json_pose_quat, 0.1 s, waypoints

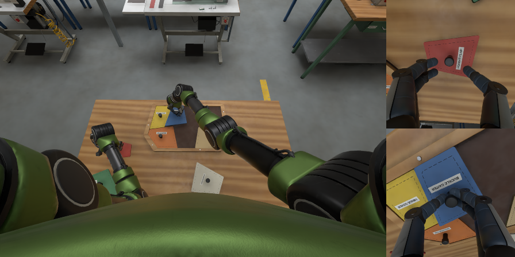R 594 109 904, -8 -3 -100, -34 -94 5, 7, tips 0 -15 145, 12 7 145, -12 11 147. L 357 450 931, -1 -5 -100, 11 99 -5, 47, tips 0 33 145, 12 -32 146, -12 -32 146. Base. Head 0 66. Camera 93 2 1781, 41 0 -91, 0 -100 0
{"right": {"position": [0.594, 0.109, 0.904], "rotation": [0.020, 0.984, -0.173, -0.039], "gripper": 0.007, "thumb": [0.000, -0.015, 0.145], "index": [0.012, 0.007, 0.145], "middle": [-0.012, 0.011, 0.147]}, "left": {"position": [0.357, 0.450, 0.931], "rotation": [0.002, -0.056, -0.998, 0.026], "gripper": 0.047, "thumb": [0.000, 0.033, 0.145], "index": [0.012, -0.032, 0.146], "middle": [-0.012, -0.032, 0.146]}, "base": [0.000, 0.000, 0.000], "head": [0.001, 1.151]}

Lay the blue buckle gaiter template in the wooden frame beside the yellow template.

{"right": {"position": [0.594, 0.109, 0.893], "gripper": 0.000, "thumb": [0.000, -0.007, 0.142], "index": [0.012, 0.001, 0.142], "middle": [-0.012, 0.004, 0.144]}, "left": {"rotation": [0.001, -0.058, -0.998, 0.025], "thumb": [0.000, 0.032, 0.145]}, "head": [0.004, 1.152]}
